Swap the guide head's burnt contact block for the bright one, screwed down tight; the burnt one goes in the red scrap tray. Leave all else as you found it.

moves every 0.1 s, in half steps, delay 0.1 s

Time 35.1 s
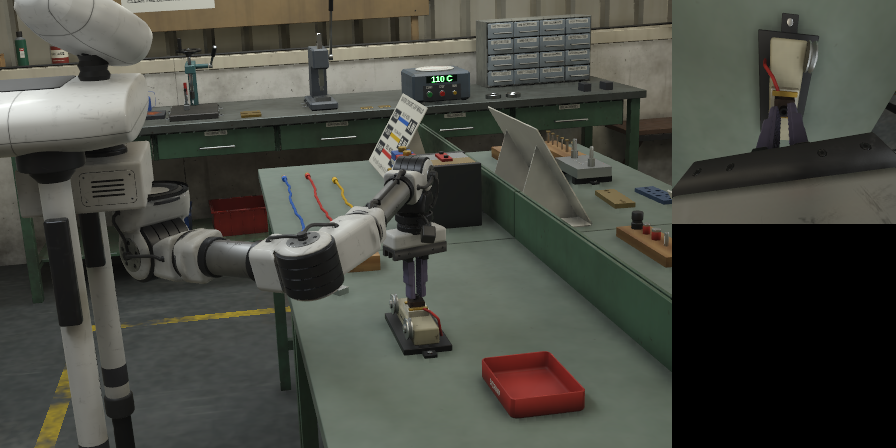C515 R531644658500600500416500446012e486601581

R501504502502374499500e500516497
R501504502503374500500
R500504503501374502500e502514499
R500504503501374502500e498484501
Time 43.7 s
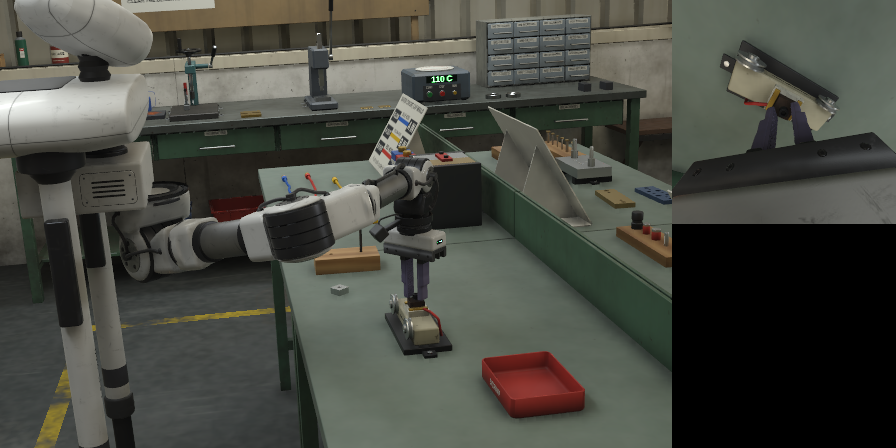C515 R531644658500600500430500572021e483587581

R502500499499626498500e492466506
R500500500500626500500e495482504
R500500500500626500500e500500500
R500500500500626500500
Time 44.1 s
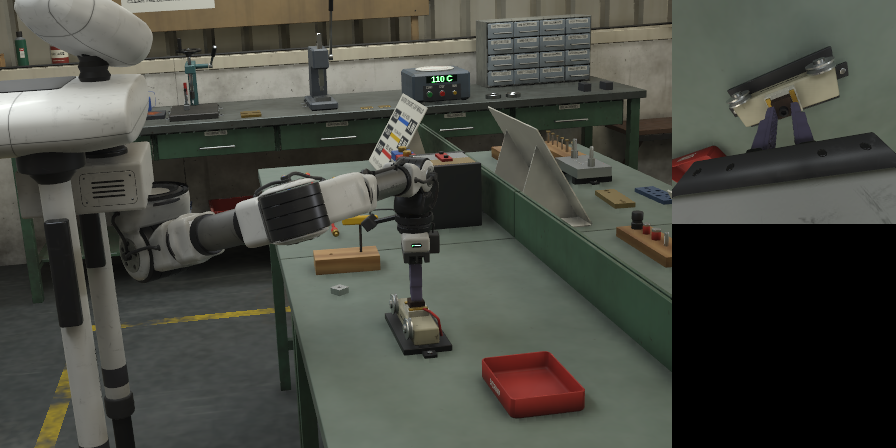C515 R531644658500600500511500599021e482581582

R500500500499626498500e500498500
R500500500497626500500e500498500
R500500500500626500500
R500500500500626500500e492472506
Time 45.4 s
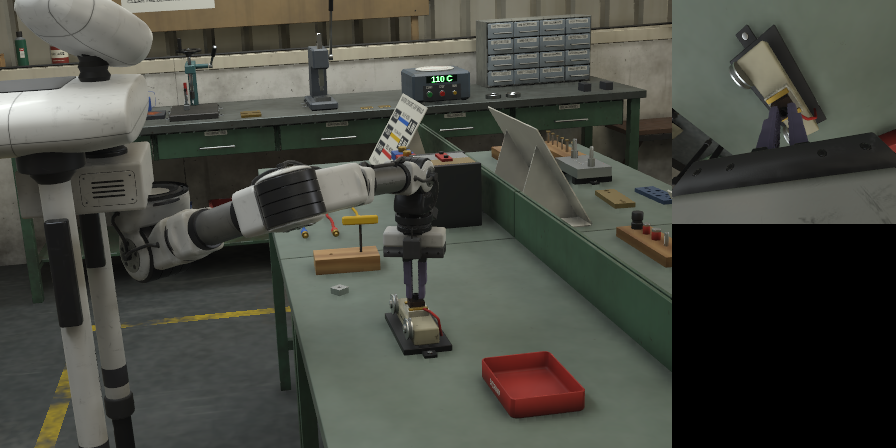C515 R531644658500600500598500480012e481576584

R500500500500402500500e508526494
R500500500500376500500
R500500500500374500500e508532494
R500500500501374502500
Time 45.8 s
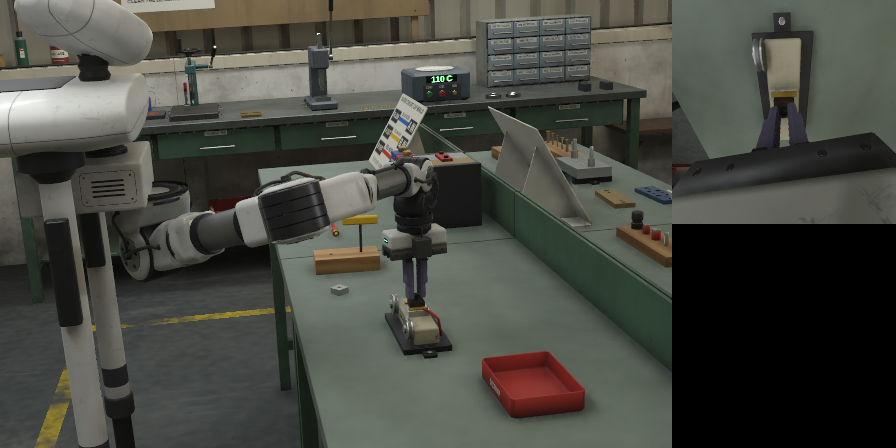C515 R531644658500600500594500534012e482581583

R500500500501374502500e506530495
R500500500501374502500
R501500502503374500500e505524496
R501500502503376500500
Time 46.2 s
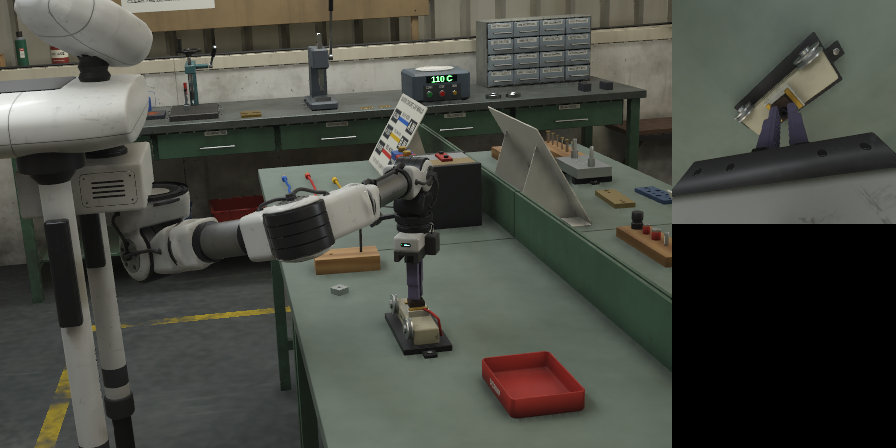C515 R531644658500600499522501597012e483587581

R501500502503374500500e505526496
R501500502500374500500
R501500502501374502500e506522500
R501500502501374502500
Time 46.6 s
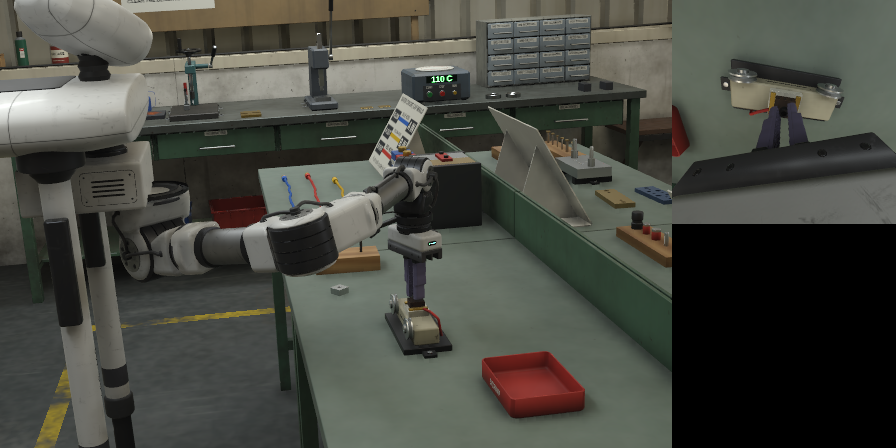C515 R531644658500600500448500585012e485593581

R501500502503374500500e504518502
R501500502503374500500
R501500502503374500500e504518502
R500500503502374499500
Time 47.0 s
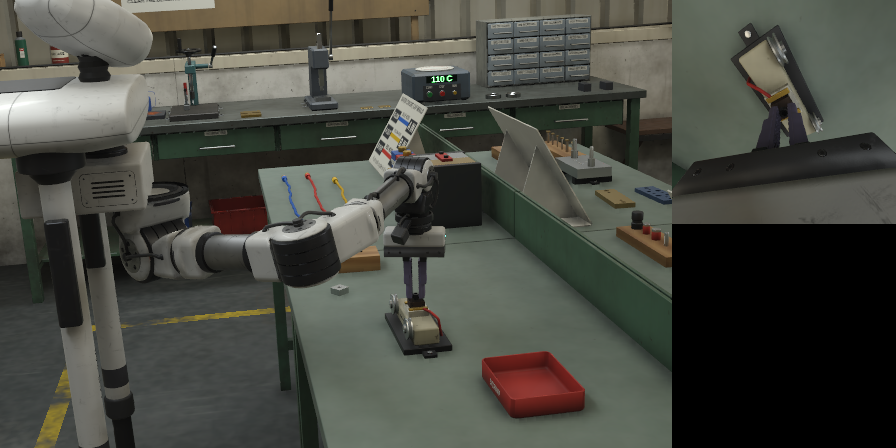C515 R531644658500600500400500503012e485597581

R500500503502374499500e503518500
R500500503501374502500
R500500503501374502500e503516500
R500500503501374502500e503504503
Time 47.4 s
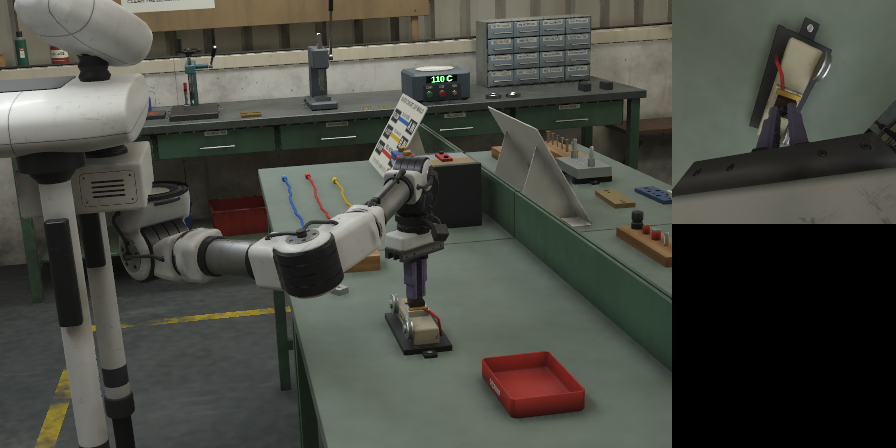C515 R531644658500600500434500425012e486601581

R500500503503374500500e496480498
R498500501503374500500e496484498
R498500501501374502500
R498500501501374502500e502516499
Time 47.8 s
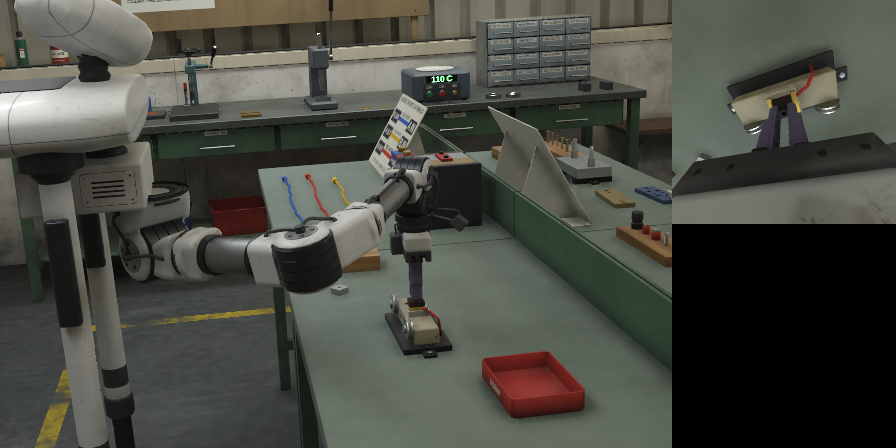C515 R531644658500600500506500400012e486599581

R498500501501382502514
R498500501501426502509
R498500501501480502500e499500498
R500500500500546500500
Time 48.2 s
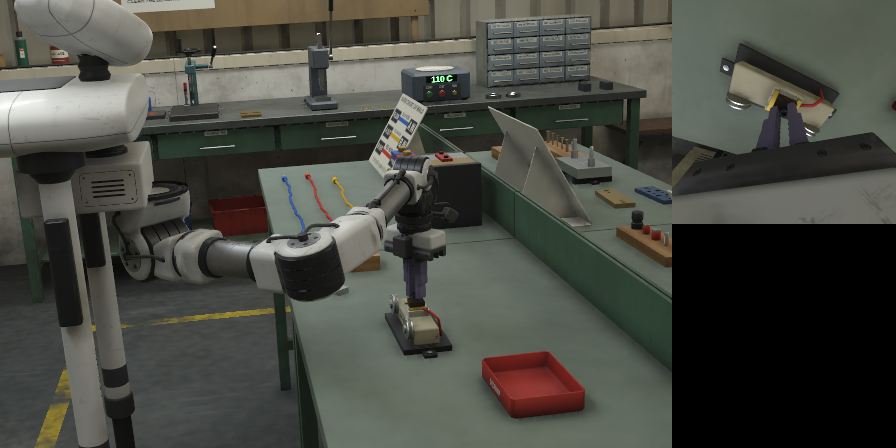C515 R531644658500600499573500432012e487602582

R500500500500596500500e497484500
R500500500500622500500
R500500500500626500500e497482500
R500500500499626498500
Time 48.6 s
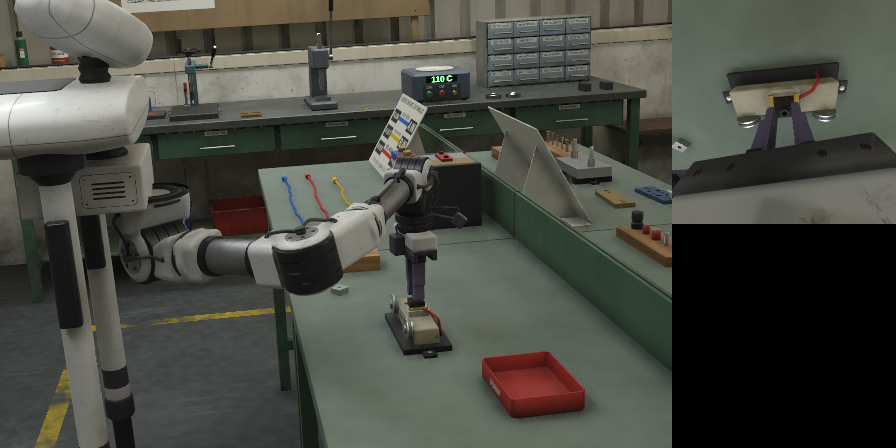C515 R531644658500600500517500401021e486600581

R500500500499626498500e496480498
R500500500500626500500
R500500500500626500500e495480497
R500502500500626500500e494474500
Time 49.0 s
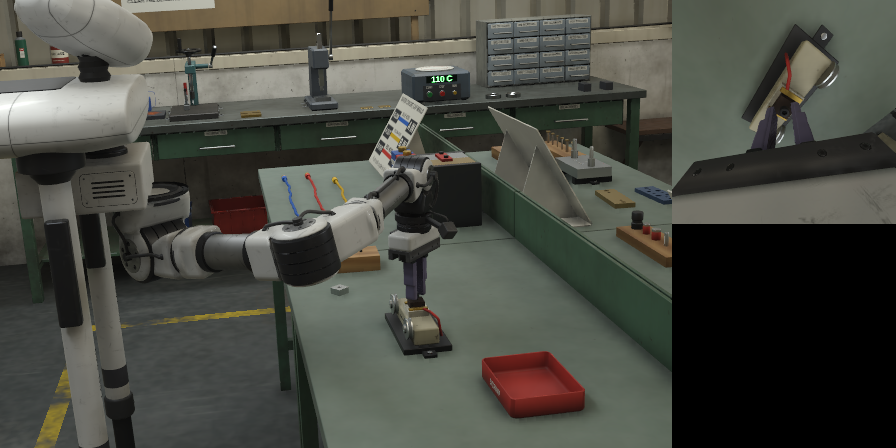C515 R531644658500600500435500424021e485596581

R500500500499626498500
R500500500498626501500e496476501
R500500500498626501500
R500500500500626500500e494472502
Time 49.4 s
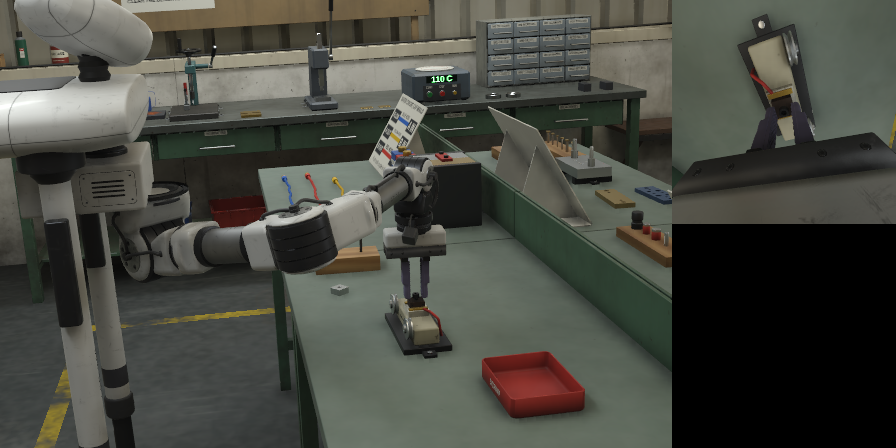C515 R531644658500600500400500492021e484592581

R500500500499626498500
R500498497499626498500e493470504
R500498500500626500500e493470504
R500500500500626500500
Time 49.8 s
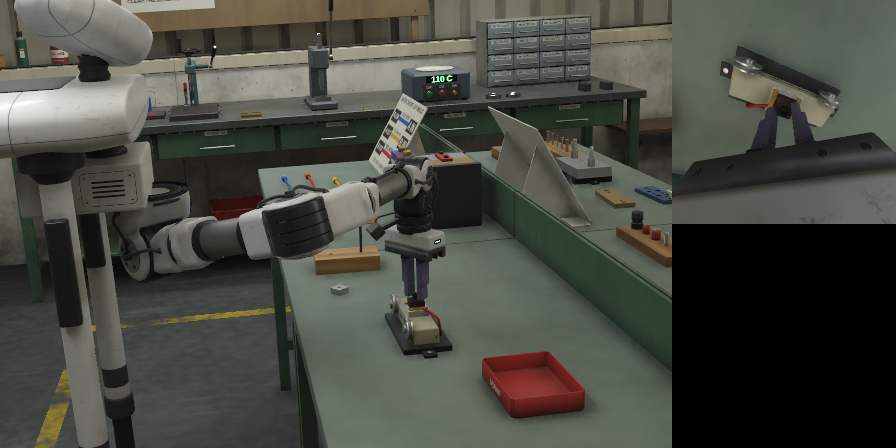C515 R531644658500600500439500579021e483586582

R500500500500626500500e492466506
R500500500500626500500e497488503
R500500500500626500500
R500500500500626500500
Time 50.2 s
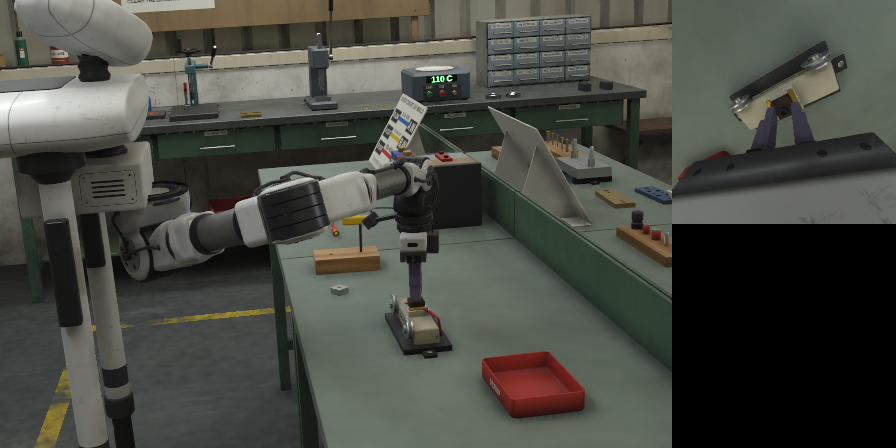C515 R531644658500600500523500597021e482581582

R500500500497626500500e502504499
R500500500499626498500
R500500500500626500500
R500500497500626500500e491466508
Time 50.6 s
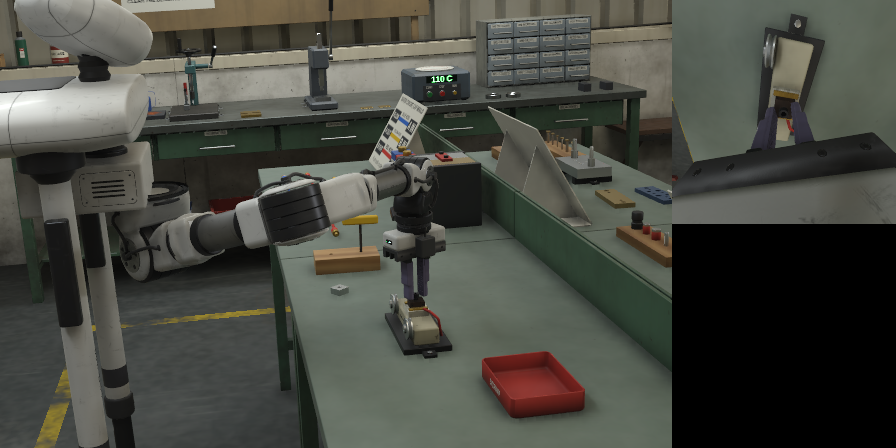C515 R531644658500600500590500544021e482581582

R500498500500618500486
R500500500499574498500
hold
R500502500500502500500
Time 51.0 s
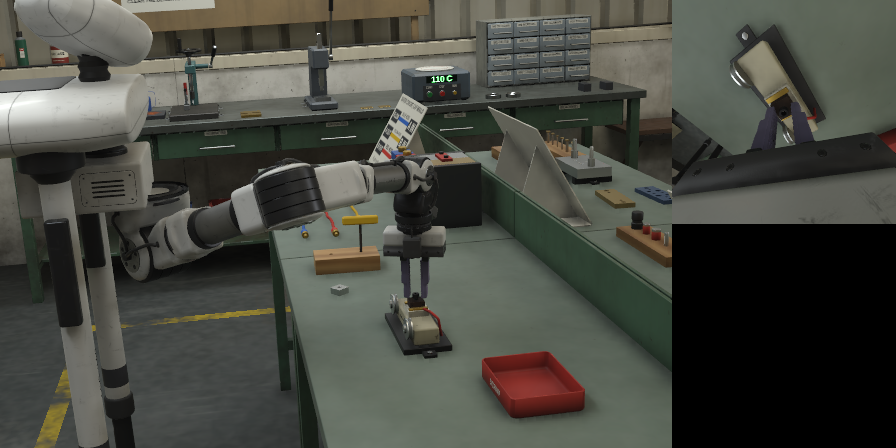C515 R531644658500600500598500480015e481575584

R500500500
hold
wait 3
R500500500500450500500
R500500500501402502500e508528494
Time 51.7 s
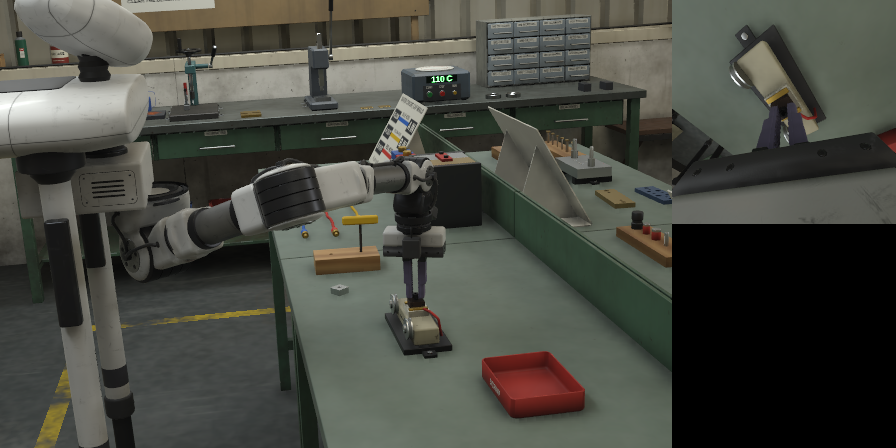C515 R531644658500600500598500482012e481575584

R500500500501376502500
R500500500501374502500e509536492
R500500500500374500500
R500500500500374500500e507528496
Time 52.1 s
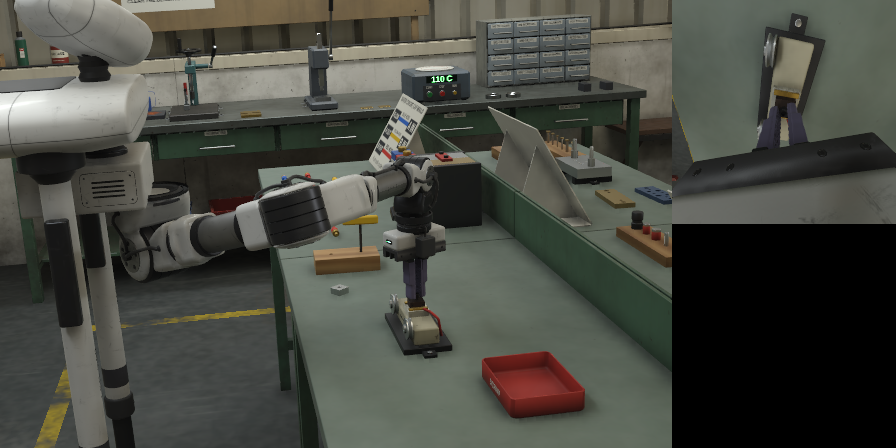C515 R531644658500600500578500563012e482582582

R501500502501374502500
R501500502501374502500e506524498
R501500502501374502500
R501500502502374499500e505528496
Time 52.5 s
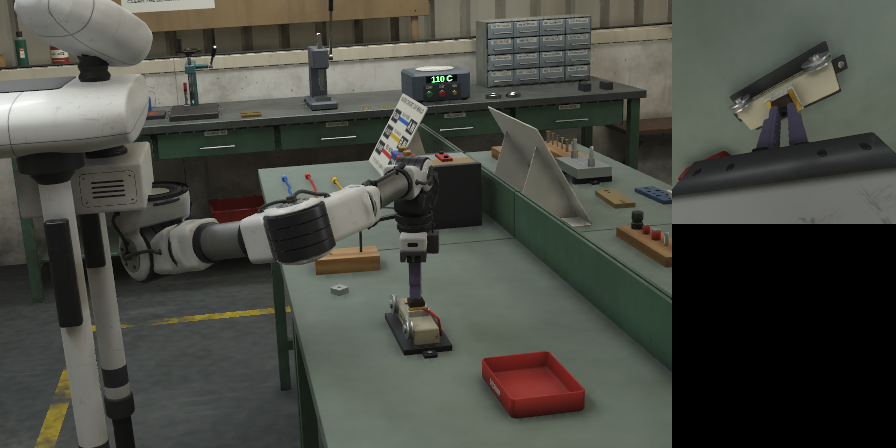C515 R531644658500600500501500600012e484588581

R501500502503374500500
R501500502503374500500e504522499
R501500502501374502500
R501500502500374500500e505516503
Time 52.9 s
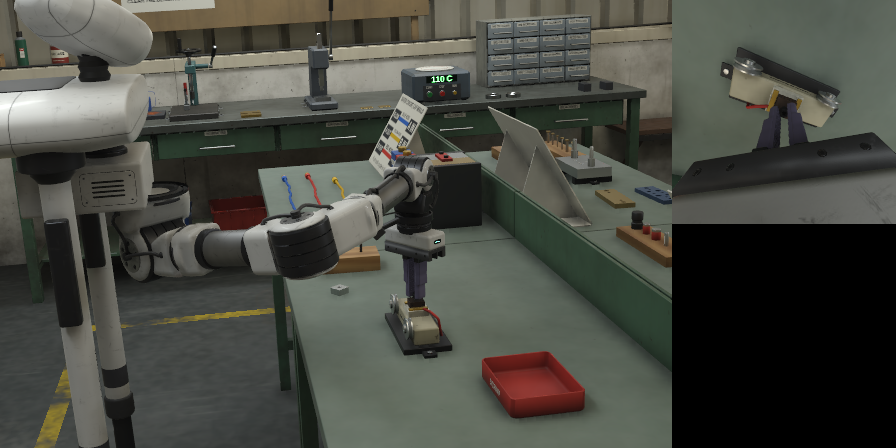C515 R531644658500600500431500572012e485594581

R501500502503374500500
R501500502503374500500e504518502
R501500502503374500500
R500500503500374500500e503514500
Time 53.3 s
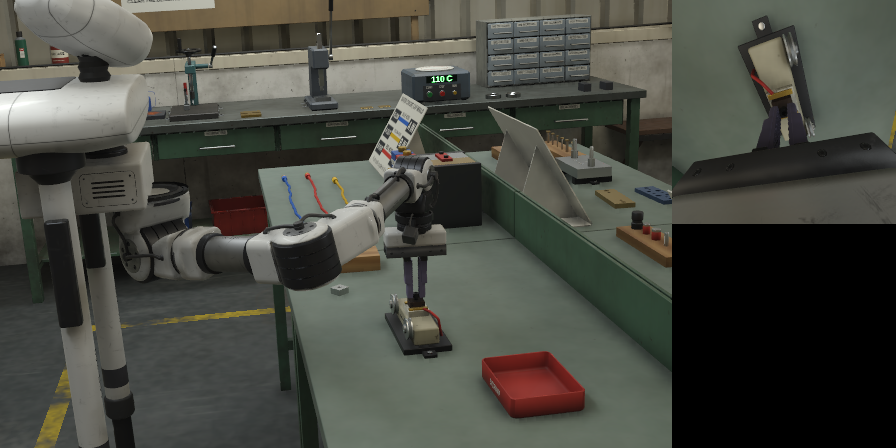C515 R531644658500600500400500492012e486598581

R500500503500374500500
R500500503501374502500e503516500
R500500503501374502500e500498500
R500500503503374500500e496480498
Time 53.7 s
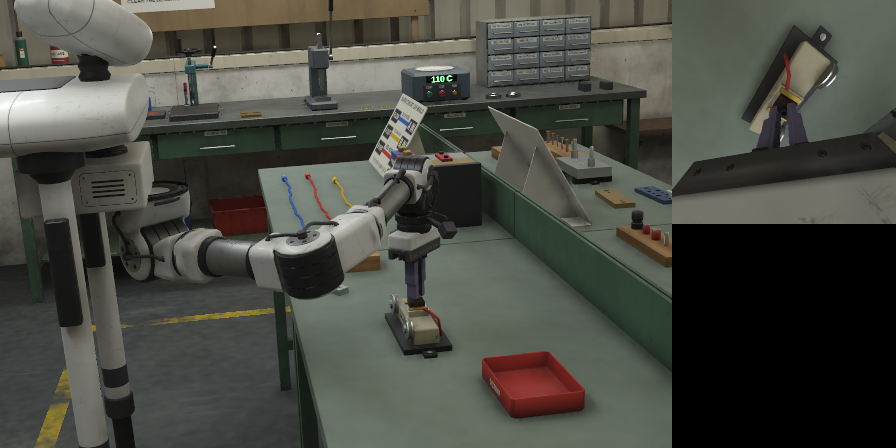C515 R531644658500600500452500412012e486601581

R498500501503374500500e497486500
R498500501501374502500
R498500501501374502500e503518500
R498500501501382502514
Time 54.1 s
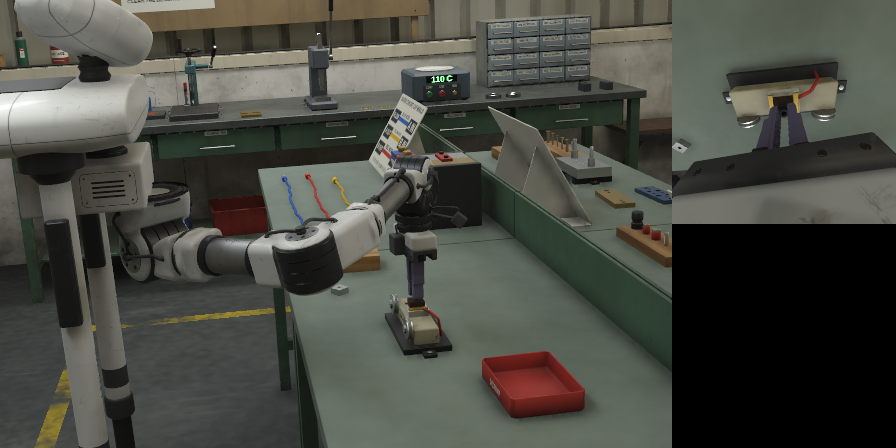C515 R531644658500600499538499407012e486600581

R498500501503424500509
R498500501501480502500
R500500500500546500500e497492497
R500500500500594500500e497480500
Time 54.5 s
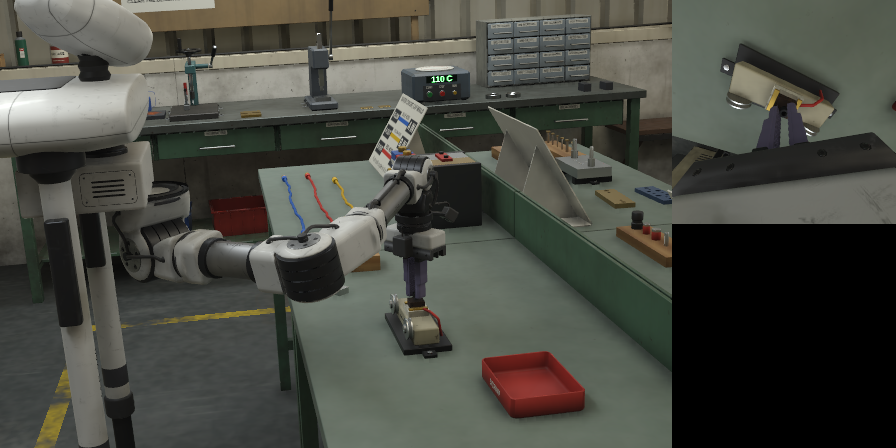C515 R531644658500600500571500429014e487603581

R500500500500620500500
R500500500500624500500e496482498
R500500500500624500500
R500500500499624498500e496480498
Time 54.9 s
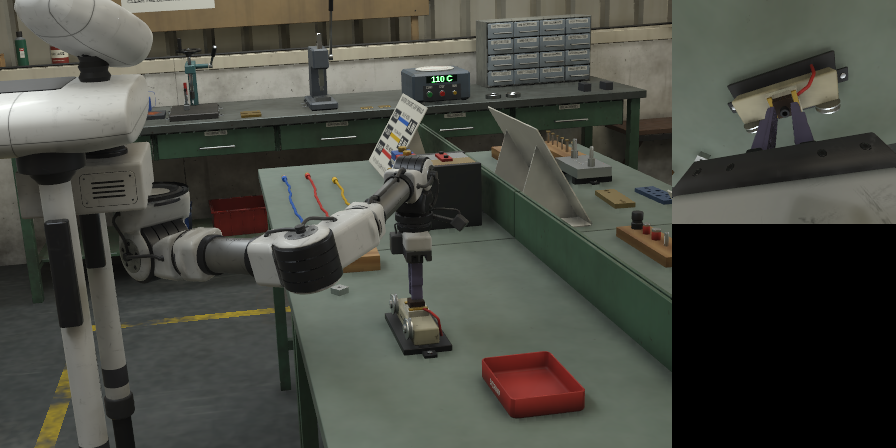C515 R531644658500600500497500400021e486599581

R500500500500624500500
R500500500498624501500e497474503
R500500500498624501500
R500500500499624498500e496476501
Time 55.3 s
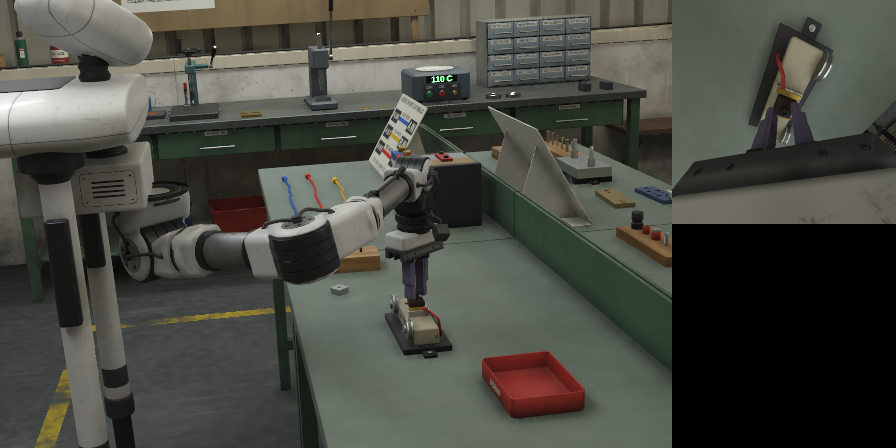C515 R531644658500600500428500430021e485596581

R500500500499624498500e494476500
R500500500500624500500
R500498500500624500500e494474502
R500500500500624500500
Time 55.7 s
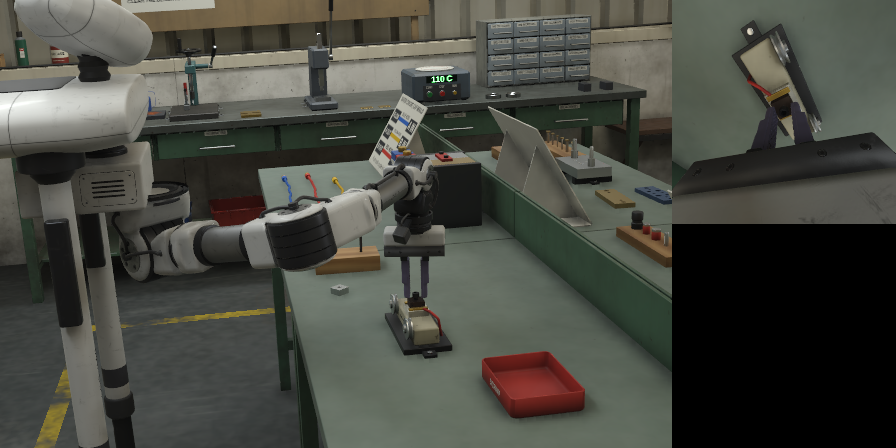C515 R531644658500600500402500521021e484591581

R500500500497624500500e494466505
R500500500500624500500
R500498500500624500500e492464506
R500500497500624500500
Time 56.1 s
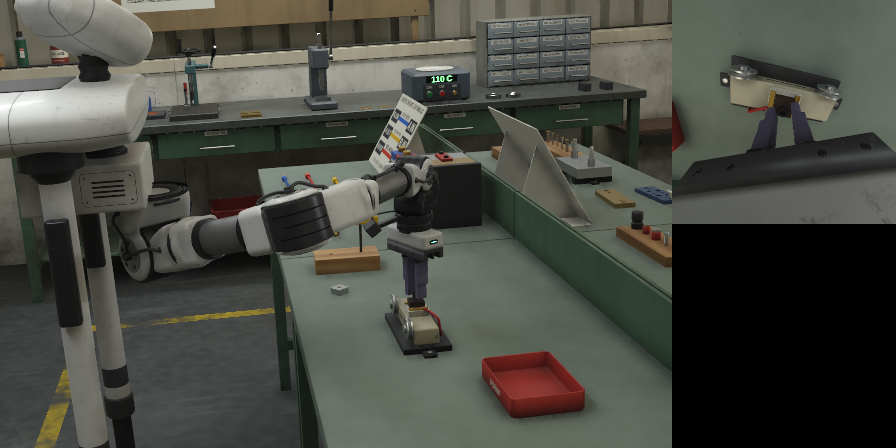C515 R531644659500600500453500588021e483585582

R500500500499624498500
R500500500499624498500e500500500
R500500500500624500500
R500500500500624500500e502506499
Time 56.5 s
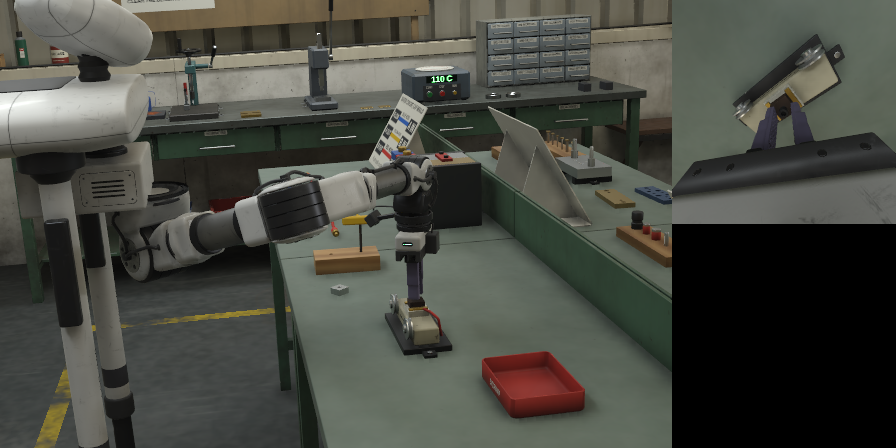C515 R531644659500600500537500593021e482580583

R500500500500624500500
R500500500500616500486
R500500500500574500500
R500500500
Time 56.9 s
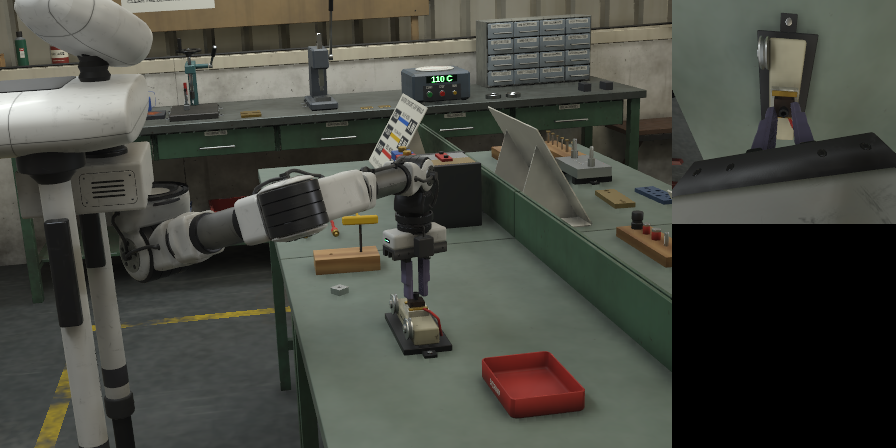C515 R531644658500600500594500535021e482580583

hold
hold
hold
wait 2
R500500500500454500500
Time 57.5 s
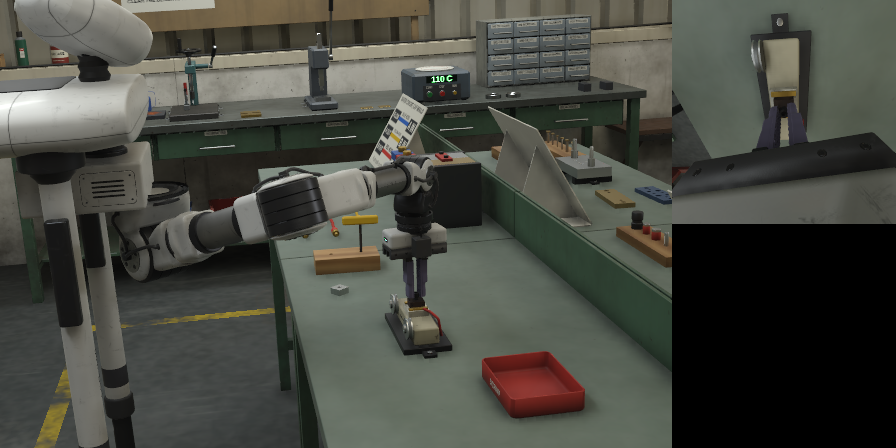C515 R531644658500600500595500531012e481579583

R500500500500408500500
R500500500500386500500e508532494
R500500500500384500500
R501500502501384502500e507524499
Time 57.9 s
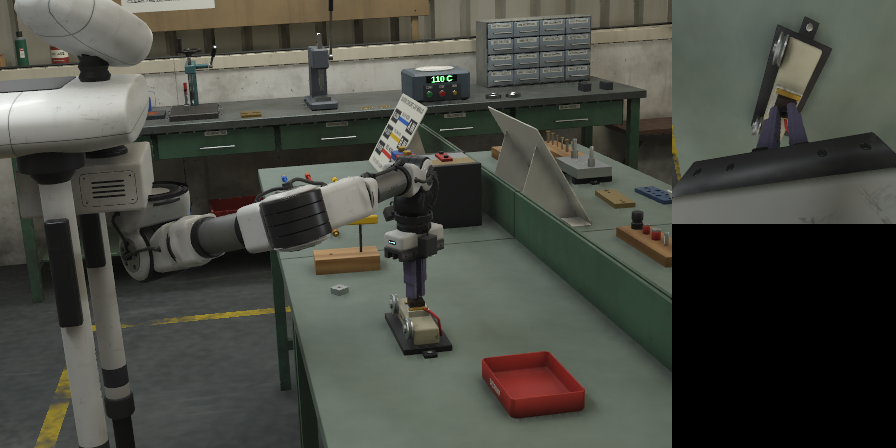C515 R531644658500600500568500573011e483584582

R501500502501384502500
R501500502503384500500e506526498
R501500502502382499500
R501500502502384499500e504520499
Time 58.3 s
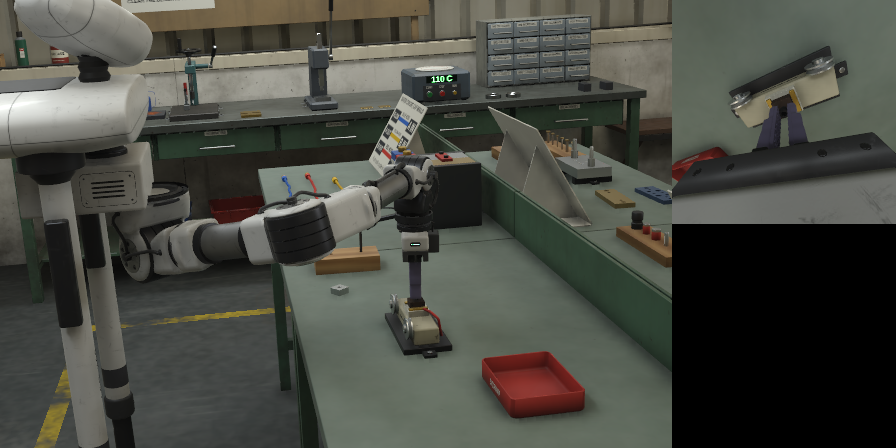C515 R531644658500600500493500600012e484589581

R501500502501384502500
R501500502501384502500e504522499
R501500502503382500500
R501500502503382500500e504516502
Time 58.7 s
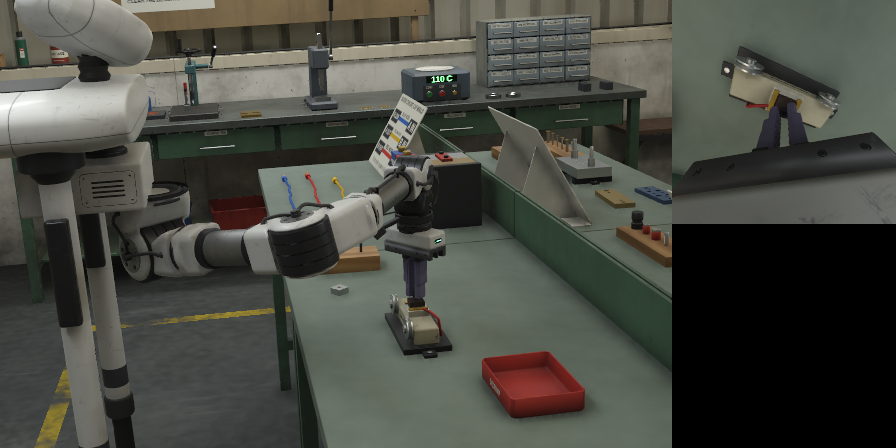C515 R531644658500600499422500563012e485594581

R501500502503384500500
R500500503500384500500
R500500503500384500500e505518503
R500500503501384502500
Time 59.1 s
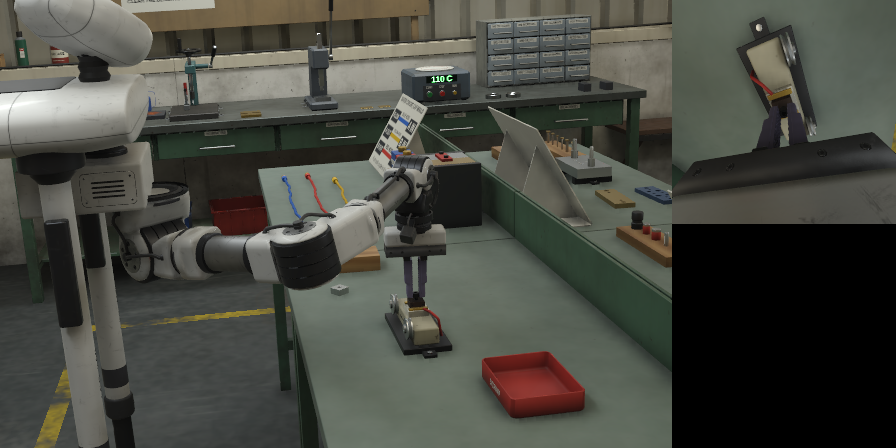C515 R531644658500600500401500486012e486598581

R500500503503384500500e502514499
R500500503501382502500
R500500503501382502500e500500500
R498500501501384502500e496482498
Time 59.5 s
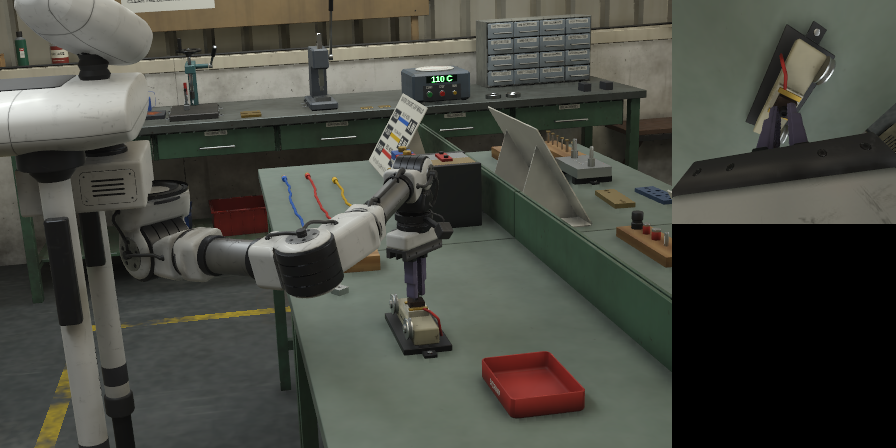C515 R531644658500600500443500418012e486601581

R498500501503384500500e495482497
R500498500503384500500
R500498500501390502500e502514499
R500496500500428500500
